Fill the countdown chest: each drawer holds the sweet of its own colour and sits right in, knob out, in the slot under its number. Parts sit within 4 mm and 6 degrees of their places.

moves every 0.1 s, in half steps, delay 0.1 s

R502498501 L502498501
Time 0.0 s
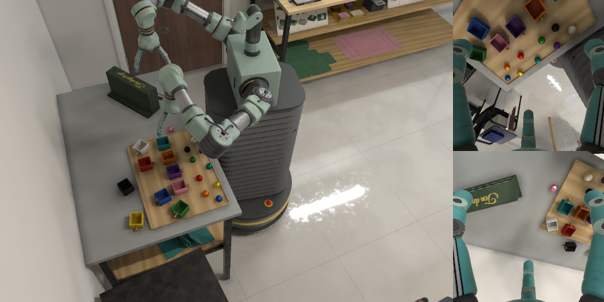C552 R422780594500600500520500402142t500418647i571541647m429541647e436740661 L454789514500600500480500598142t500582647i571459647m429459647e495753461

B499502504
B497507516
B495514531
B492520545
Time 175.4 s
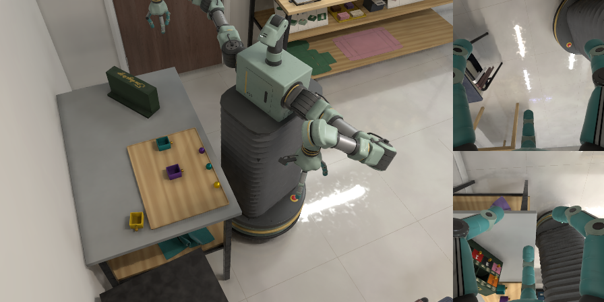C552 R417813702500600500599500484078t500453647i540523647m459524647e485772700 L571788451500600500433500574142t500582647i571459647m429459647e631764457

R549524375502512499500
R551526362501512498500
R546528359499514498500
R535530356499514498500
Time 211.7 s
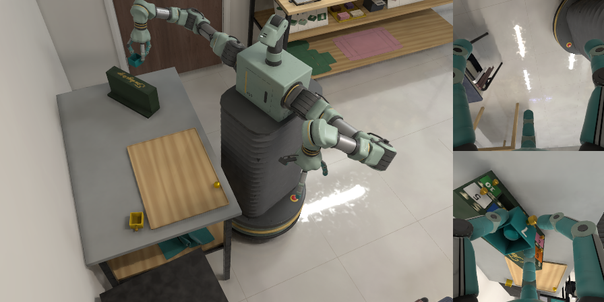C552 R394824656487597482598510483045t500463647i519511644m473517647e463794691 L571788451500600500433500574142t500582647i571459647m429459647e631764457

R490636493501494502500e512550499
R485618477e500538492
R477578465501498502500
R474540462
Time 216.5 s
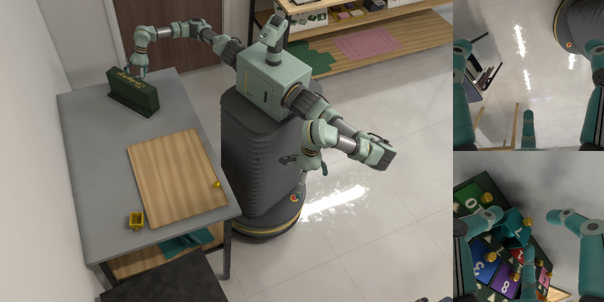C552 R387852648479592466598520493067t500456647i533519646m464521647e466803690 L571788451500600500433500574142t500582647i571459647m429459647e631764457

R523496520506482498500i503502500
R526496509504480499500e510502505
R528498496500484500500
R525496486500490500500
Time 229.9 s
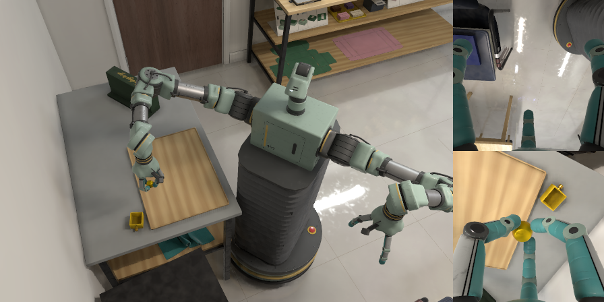C552 R431813457498600494402497479022t500480647i510506644m480514647e431752532 L623788394500600501414499551142t500582647i571459647m429459647e679764419

hold
hold
hold
hold
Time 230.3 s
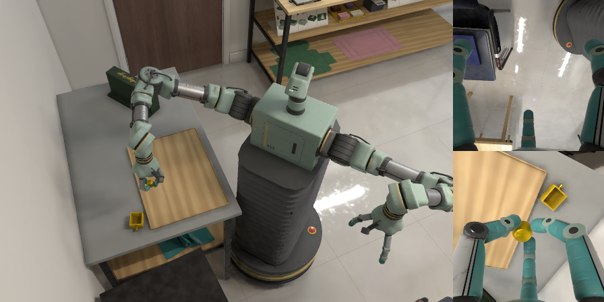C552 R431813457498600493402497479022t500480647i510506644m480514647e431752532 L623788394500600500414500551142t500582647i571459647m429459647e679764419

R490518493500492500500
R477544484500484500500
R461576472500476500500
R449594463500470500500
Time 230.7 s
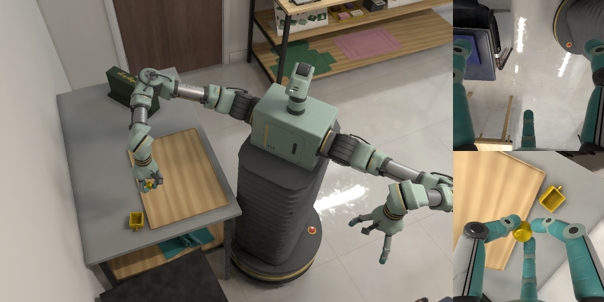C552 R429818455498600493404497474022t500480647i510506644m480514647e431755529 L623788394500600500414500551142t500582647i571459647m429459647e679764419

R442606459500464500500
R442610459498464501500
R450604465498468501500
R460594470498474501500
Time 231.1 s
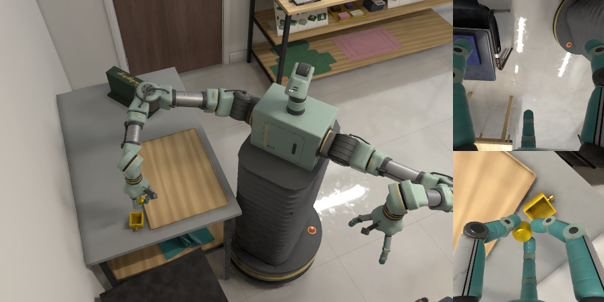C552 R418838447500600494411497454022t500480647i510506644m479514647e429765518 L623788394500600500414500551142t500582647i571459647m429459647e679764419

R473572481499482502500
R485552490499490502500
R496528499
hold
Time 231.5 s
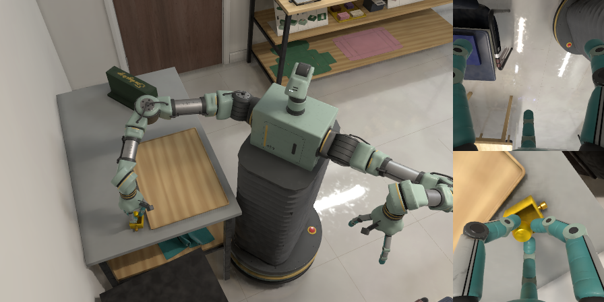C552 R414851444500600494417497445022t500480647i510506644m479514647e429771514 L623788394500600500414500551142t500582647i571459647m429459647e679764419

R501500502
hold
hold
R502498501t500506498m505493498
R502500501t500502499m502497499
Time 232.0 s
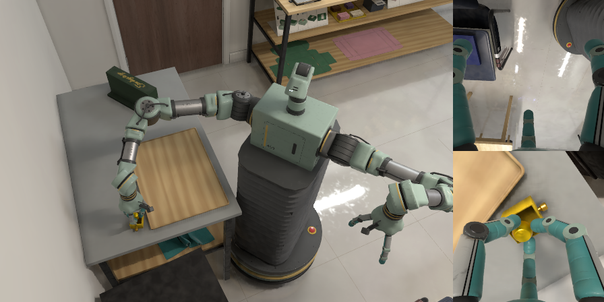C552 R414852444500600493417496445022t500480647i510506644m479514647e429772514 L623788394500600500414500551142t500582647i571459647m429459647e679764419

R502500501t500499500i501500500m499500500
Rt500498500i502501500m498501500
R502496501t500497500i504502501m497501500
Rt500496499i504503500m497502499
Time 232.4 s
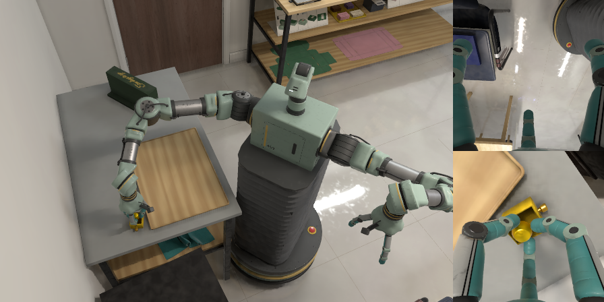C552 R414852444500600493417496445026t500478647i511506644m477515648e429772513 L623788394500600500414500551142t500582647i571459647m429459647e679764419

R501494502t500488499i514508502m491504499
R501496502t500482499i521512502m485508499
Rt500477500i526515503m479511500
Rt500475500i527515501m477512500
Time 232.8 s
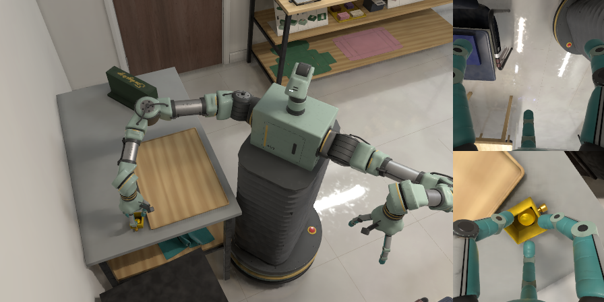C552 R414852444500600493417496445056t500462647i527516646m466520647e429772514 L623788394500600500414500551142t500582647i571459647m429459647e679764419

Rt500483500i519511500m486507500
hold
hold
R501494516506500500500t500497500i504502500m498501500
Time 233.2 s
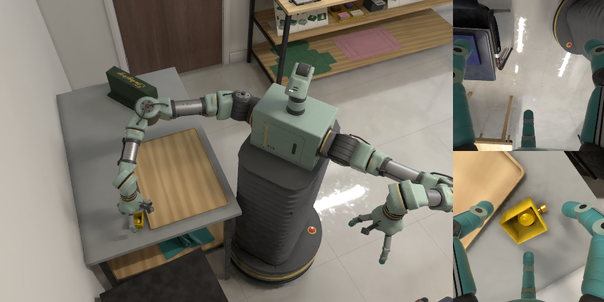C552 R414852444500600493417496445099t500442647i549528647m450529647e429772513 L623788394500600500414500551142t500582647i571459647m429459647e679764419

R499492532515500500500t500497500i503502500m497501500
R499488546521500500500
R499488554525500501500
R499488554525498501500
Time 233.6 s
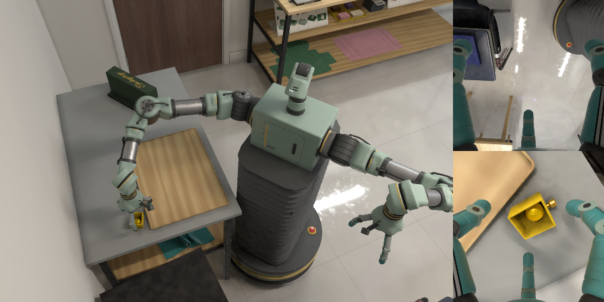C552 R414851449500600502417501445105t500439647i552530647m447530647e429769514 L623788394500600500414500551142t500582647i571459647m429459647e679764419

R499490546521500502500
R500502529515500502500
R500516515e500516492
R500524506e498526492
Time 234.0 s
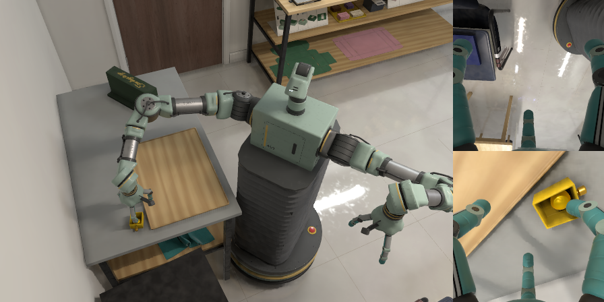C552 R413850457499599514417507445106t500439647i552530647m447530647e430768513 L623788394500600500414500551142t500582647i571459647m429459647e679764419

R499520504
R499510504
R498502509
R497500511
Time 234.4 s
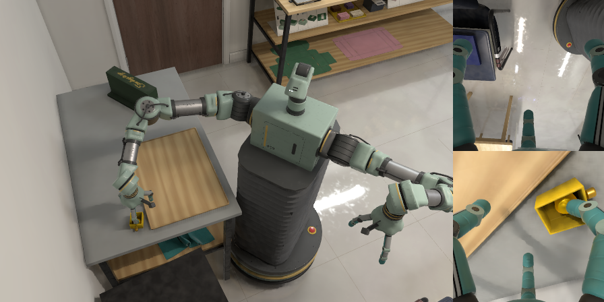C552 R413854457499599515417507445106t500439647i553530646m447530647e429771513 L623788394500600500414500551142t500582647i571459647m429459647e679764419

R498500513
R498498509
R500496506
R499486504
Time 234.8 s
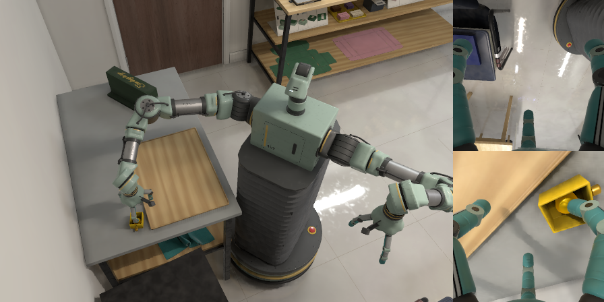C552 R413854459499599515417507445106t500439647i554531646m447530647e429771515 L623788394500600500414500551142t500582647i571459647m429459647e679764419

R500476500
R502470491498500499500
R502476479496500499500
R502486464494500500500
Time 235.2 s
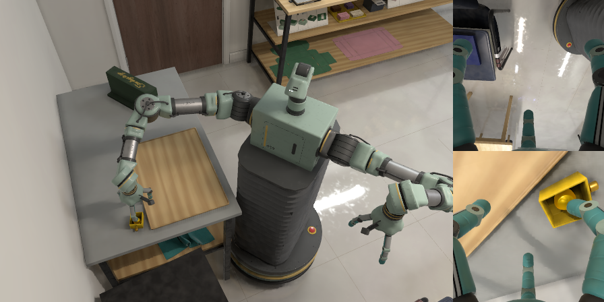C552 R413850458499599514417507445106t500439647i553531646m447530647e429769515 L623788394500600500414500551142t500582647i571459647m429459647e679764419

R503496453494498500500
R505504444492498500500
R505506440491498498500
R503504441489500499500
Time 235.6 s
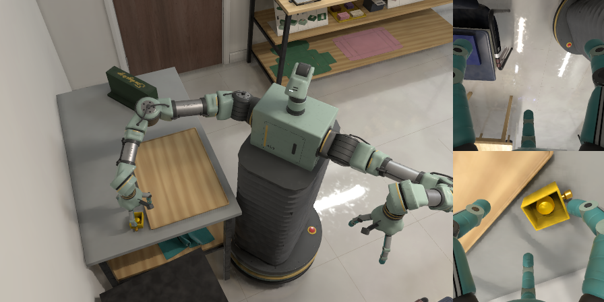C552 R413850449499600510417505444106t500439647i553531646m447530647e431770507 L623788394500600500414500551142t500582647i571459647m429459647e679764419

R503504445490500501500
R502504456492500500500
R504502465494500500500
R503500480
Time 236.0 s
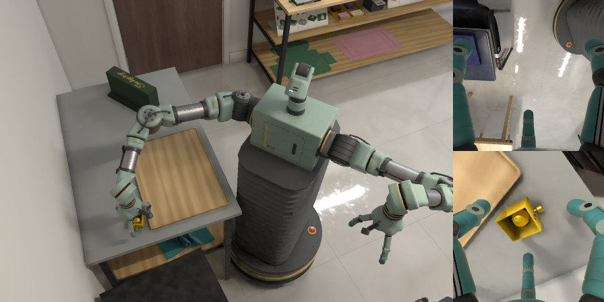C552 R414851439500600505417503444106t500439647i553531646m447530647e432772501 L623788394500600500414500551142t500582647i571459647m429459647e679764419

hold
hold
hold
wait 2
R501514502509500502500t500511500i492496500m506497499
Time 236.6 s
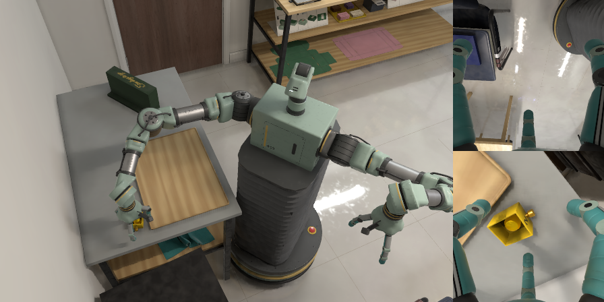C552 R414851437500600504417502444106t500439647i553531646m447530647e433773500 L623788394500600500414500551142t500582647i571459647m429459647e679764419

R500530500517498501500t500514500i489494500m509495499
R500538500521498502500i489494500m510495500
R500532500517500501500i490494500m511494500
R501520502511500503500i490494500m511494500
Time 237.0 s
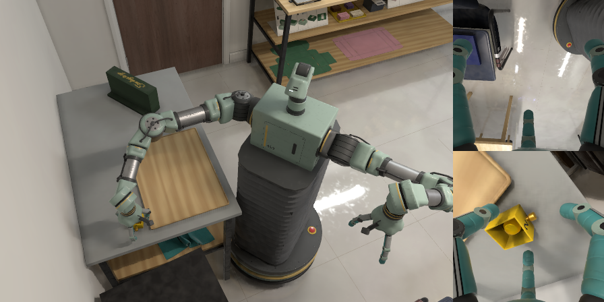C552 R414856437499599513418507443083t500452647i542525646m456525646e436776492 L623788394500600500414500551142t500582647i571459647m429459647e679764419

R501508502t500503500i490494500m510494500
R501502502502500501500t500511500i490494500m510494500
Rt500512500i490494500m510494500
Rt500512500i496497500m509495500
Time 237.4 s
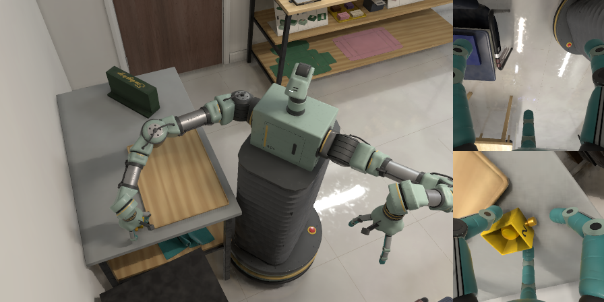C552 R414859437498599517418508444059t500460647i531518647m468518647e437777490 L623788394500600500414500551142t500582647i571459647m429459647e679764419

Rt500502500i496497500m500501500
Rt500503499i498499499m503498499
Rt500506498i494497498m507494497
Rt500507498i493496498m510492497
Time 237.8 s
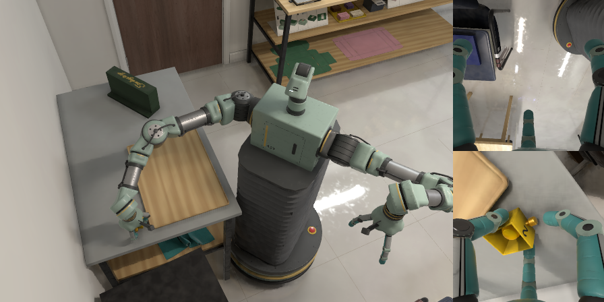C552 R414859437498598517418508444051t500463647i525514646m471518647e437777490 L623788394500600500414500551142t500582647i571459647m429459647e679764419

R502494506t500507498i494497498
R501478516500506500500t500508498
R501458533500516500500i498499499m507491497
R499450569500536500500m506490498
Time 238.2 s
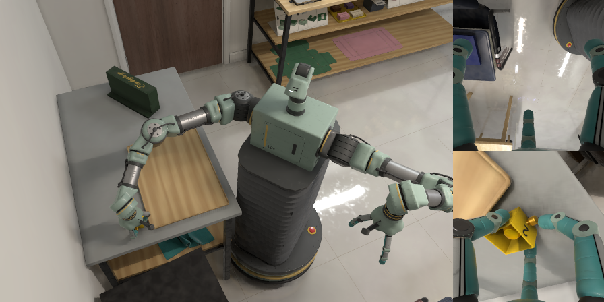C552 R414856439499598517416508447045t500464647i519511644m473519646e436775493 L623788394500600500414500551142t500582647i571459647m429459647e679764419

R501452602500554500500
R500460627501568498500
R502464633501572498500
R502466635501572498500
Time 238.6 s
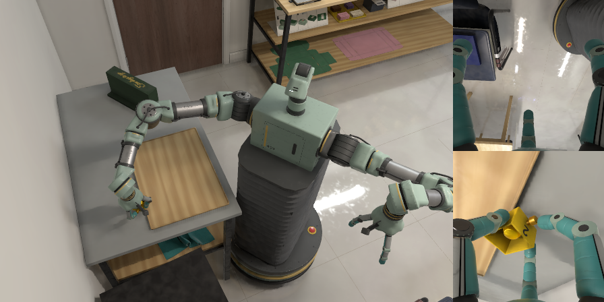C552 R414848459506598516402509482045t500464647i519511644m473519647e429769514 L623788394500600500414500551142t500582647i571459647m429459647e679764419

R504468634502572499500e485504640
R502468633502572499500m506489497e494516643
R502468633502572499500
R502468635501572498500
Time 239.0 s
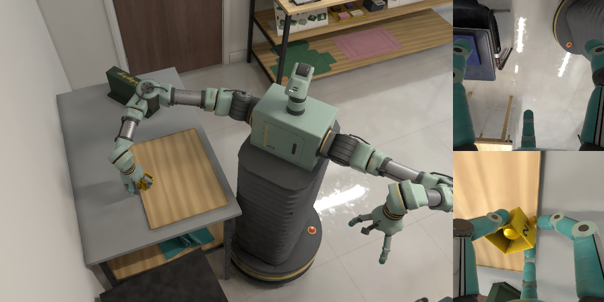C552 R414843483512598513404509527045t500464647i519511644m472518647e428771542 L623788394500600500414500551142t500582647i571459647m429459647e679764419

R502468635501572498500
R502468635501572498500
R504468634501572498500
R504470634501572498500
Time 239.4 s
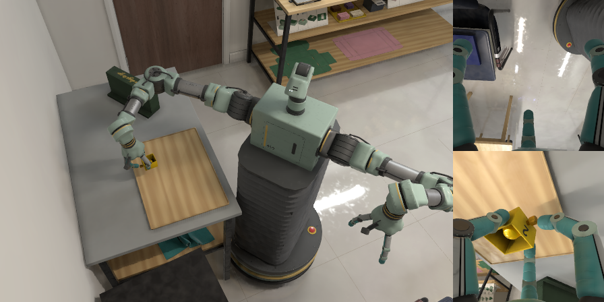C552 R414837507518598505426510566045t500464647i519511644m472518647e433779568 L623788394500600500414500551142t500582647i571459647m429459647e679764419

R503470632501572498500
R503470632503570497500
R503468632503570497500m505489497e563542586
R504466634503572497500e569516586
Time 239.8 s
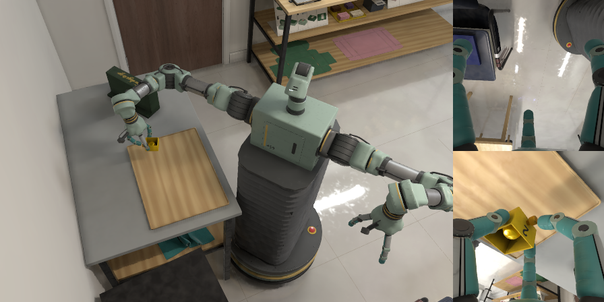C552 R415832531520598497462511592045t500464647i519511644m472518647e444792587 L623788395500600500414500551142t500582647i571459647m429459647e679764419

R505466636502572499500e575496586
R505466636502572499500e576482580
R504466634502570499500e576468574
R504466634501570498500e573462564
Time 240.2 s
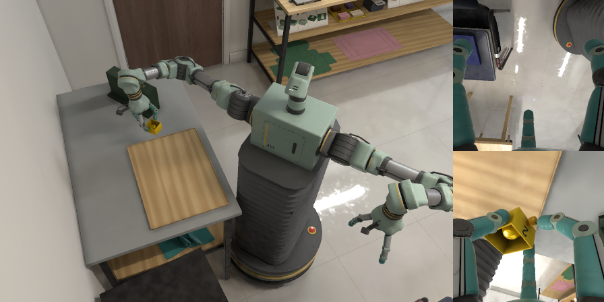C552 R415827555517598488507511599045t500464647i519511644m471518647e459790602 L623788395500600500414500551142t500582647i571459647m429459647e679764419

R504466634502570499500e576454561
R504466634502572499500e573460551
R504468634500572500500
R504468634500570500500
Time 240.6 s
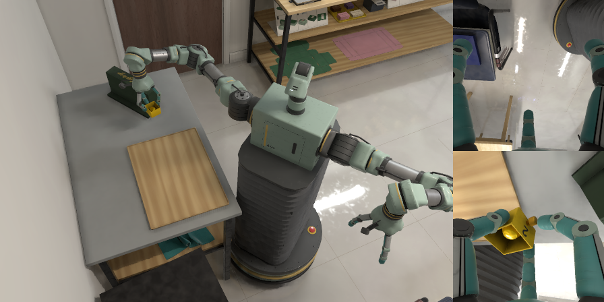C552 R415821579511598482550510586045t500464647i519511644m471518647e472783612 L623788395500600500414500551142t500582647i571459647m429459647e679764418

R505474636500566500500
R506478640500562500500e542482521
R507482644500558500500e534484515
R506490646500552500500e519480509
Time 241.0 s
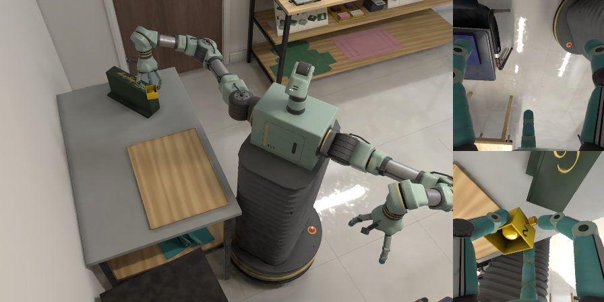C552 R416817604503597478580511559045t500464647i519511644m471518647e481780616 L623788394500600500414500551142t500582647i571459647m429459647e679764418

R506496648500546500500e509480502
R506504648500546500500e488482495
R506516640502548499500
R504546613502556499500
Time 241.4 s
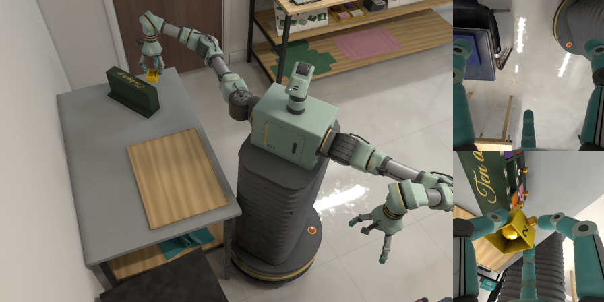C552 R416818631497597477594511532045t500464647i519511644m471518647e480777616 L623788395500600500414500551142t500582647i571459647m429459647e679764418

R502574579502562499500
R495594533500562500500
R486594494501556502500
R476566467501538502500e520568505
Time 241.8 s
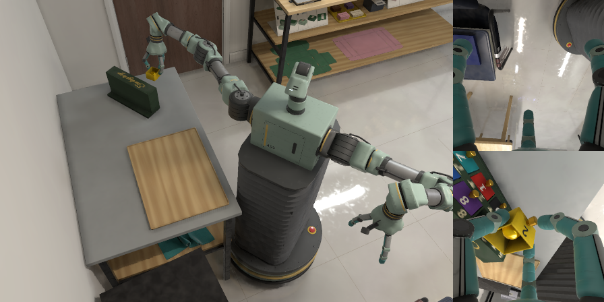C552 R415833640489597479599510495045t500464647i519511644m471518647e481788616 L623788395500600500414500551142t500582647i571459647m429459647e678764418

R473532458e506538498
R480508468502506499500e497510497
Re499502498
hold
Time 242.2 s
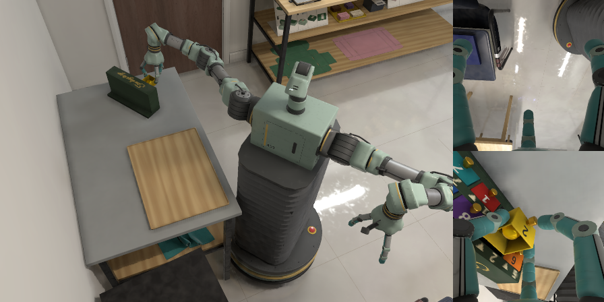C552 R411838634487597482599511487045t500464647i519511644m471518647e481793616 L623788394500600500414500551142t500582647i571459647m429459647e679764418

hold
hold
R500496500501496498500
R499494496503494495500
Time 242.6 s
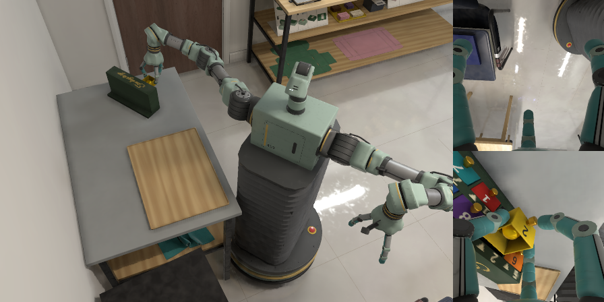C552 R411838634487598482599510488045t500464647i519511644m471518647e481793616 L623788395500600500414500551142t500582647i571459647m429459647e679764418

R496494493503494495500
R495494489
R492496486
R489496483
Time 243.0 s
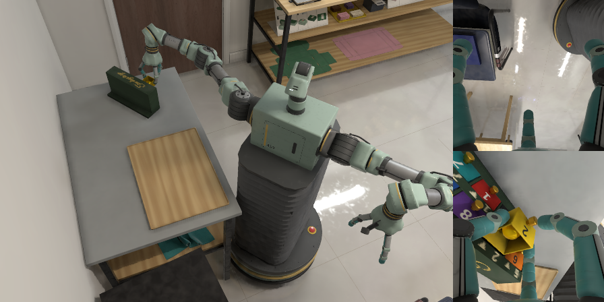C552 R410837632490598483599508490045t500464647i519511644m471518647e479791615 L623788395500600500414500551142t500582647i571459647m429459647e679764418

R488498481497500503500
R487498479495500504500
R488500481495500504500
R489498483495500504500
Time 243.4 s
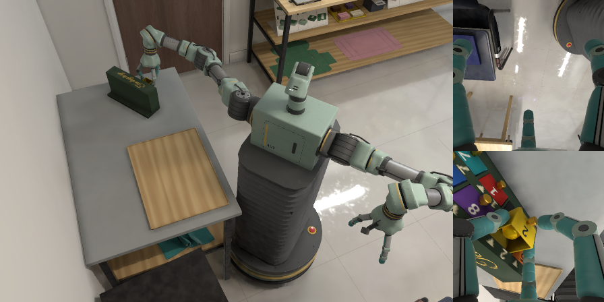C552 R408837628489597481599509490045t500464647i519511644m471518647e478792615 L623788395500600500414500551142t500582647i571459647m429459647e679764418

R492498486
R495498489
hold
hold
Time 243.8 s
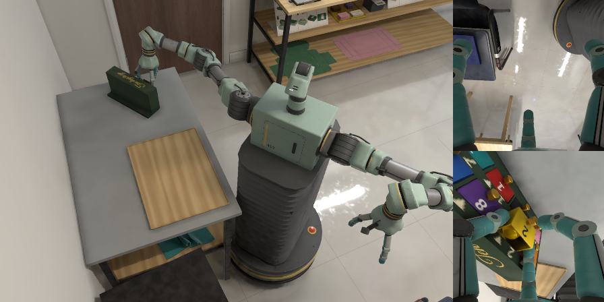C552 R406838626488597479599510490045t500464647i519511644m471518647e478793614 L623788395500600500414500551142t500582647i571459647m429459647e679764418

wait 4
R502498499
hold
hold
hold
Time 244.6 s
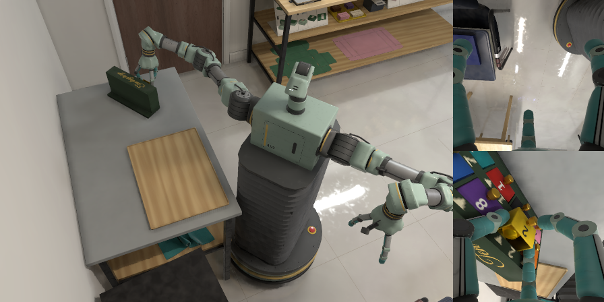C552 R406838626488597479599510490045t500464647i519511644m471518647e478793614 L623788395500600500414500551142t500582647i571459647m429459647e679764418

Rt500504499m504495498
R503496503t500501500m501500500
Rt500498500i501501500m499501500
Rt500497500i503502500m497501500
R506498505497498503500t500496500i504502500m496501500
R507500510495496506500t500494500i512506502m494503500
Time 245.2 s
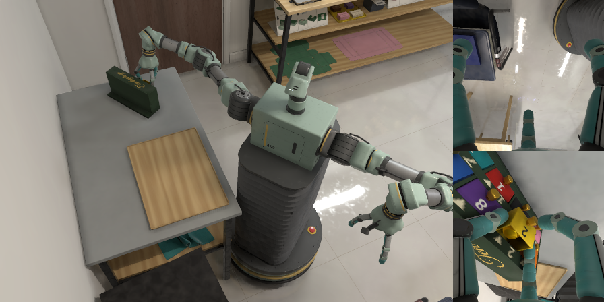C552 R406838626488597479599510490050t500461647i520512644m469519647e478793614 L623788395500600500414500551142t500582647i571459647m429459647e679764418

R514500521490494509500t500496500i513507502m495502500
R519500528489490512500t500499500i512507502
R522500533487488512500
R522500531486486510500
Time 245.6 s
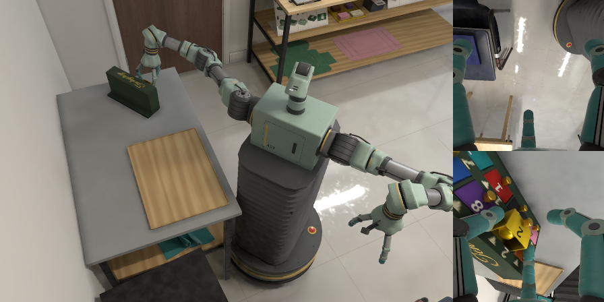C552 R408838630484595473599515494066t500457647i533519646m464521647e480794615 L623788395500600500414500551142t500582647i571459647m429459647e679764418

R523500520492484507500i502501501
R526500509495482504500
R528498496499486502500
R525498486500490500500e526514509
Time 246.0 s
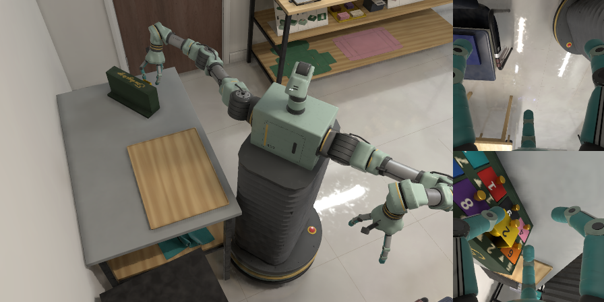C552 R412838633483592466598519503068t500458647i536521647m464521647e482793616 L623788395500600500414500551142t500582647i571459647m429459647e679764418

R513498480
R500496477
R491498478
R487498477
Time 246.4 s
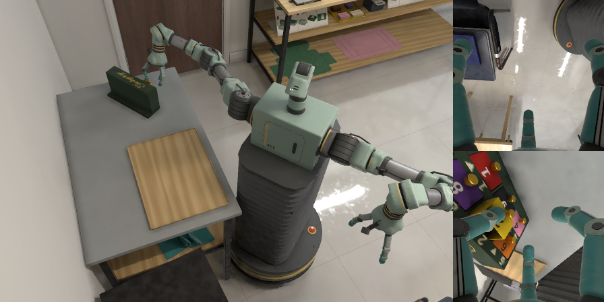C552 R414838630484593466598519506068t500458647i536521647m464521647e484795617 L623788395500600500414500551142t500582647i571459647m429459647e679764418

R486498479
R488496481
R491498484
R493498490
